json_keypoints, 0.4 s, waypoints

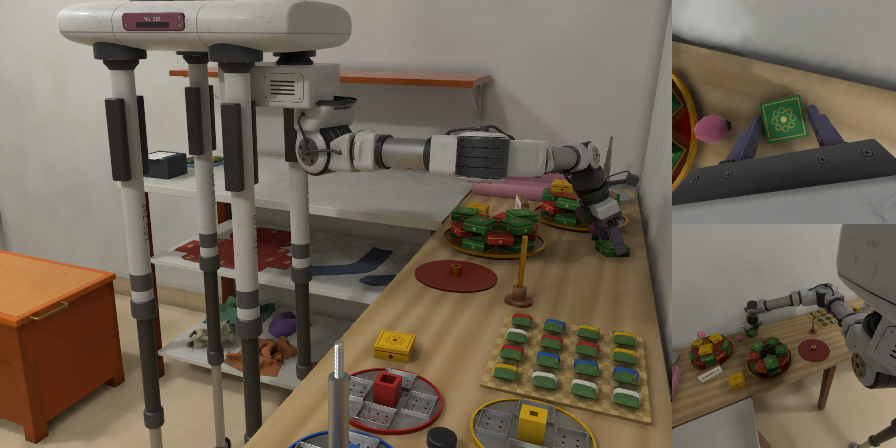R 863 218 24, 42 16 -89, 36 -93 0, 63. Base. Camera 654 -1218 479, -29 91 -30, 95 31 1
{"arm": {"points": [812.3, 198.8, 131.0, 848.2, 257.2, 24.1, 877.9, 179.2, 24.0]}, "base": [0.0, 0.0, 0.000]}

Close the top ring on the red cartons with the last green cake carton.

{"arm": {"points": [811.6, 199.3, 125.2, 849.0, 254.8, 18.4, 876.9, 182.6, 18.7]}, "base": [-0.1, -0.1, 0.000]}
